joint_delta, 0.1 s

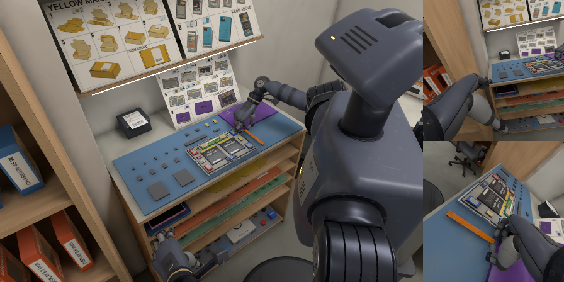R joints -26 47 39 94 86 -84 -70, 326 -520 13, -2 -2 -100, 67 74 -2, 7, tips 18 31 107, 18 62 107, 6 44 74, -10 40 66, -21 39 59. L joints -4 33 5 134 71 -71 5, 391 145 145, -4 -56 -83, -84 46 -28, 96, tips 15 12 123, 21 -106 124, 4 -106 125, -13 -107 122, -28 -104 102. Torso joints 687. Camera 219 468 817, 20 -73 -66, -97 -23 -4

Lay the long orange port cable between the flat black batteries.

R500499498499499501499499t500502500i500499501m500501499r500500500l500500500 L501500499499499500501500
